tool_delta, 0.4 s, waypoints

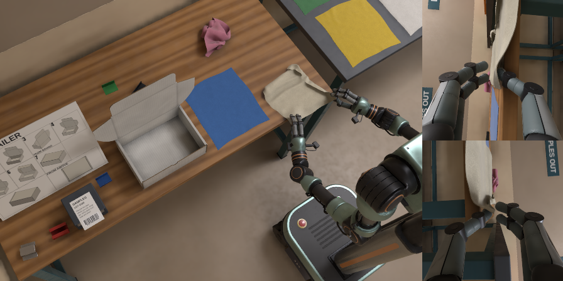R 605 1652 879, -89 3 45, -1 -100 3, 5, tips 0 -9 146, 12 13 147, -12 13 147. L 431 1654 765, -5 3 100, 2 100 -3, 10, tips 0 13 146, 12 -15 146, -12 -13 147. Base. Camera 2476, 6 93 37, 100 -6 0

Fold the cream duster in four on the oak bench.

R500500500500500500495t500509500i500492500m500491500 L500500500500500500490t500492500i500506500m500509500 B500500500
